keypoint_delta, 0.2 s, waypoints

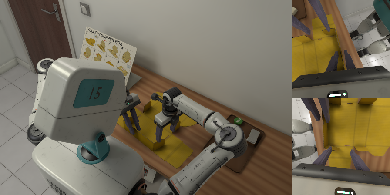R 92 991 720, -5 100 3, 75 1 66, 79. L -49 1002 752, 29 90 -33, -75 0 -66, 26. Base. Camera 1064, 0 72 69, 100 0 0

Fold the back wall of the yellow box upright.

R499506499507501505500498499 L504519496519500516481500483 B500500500
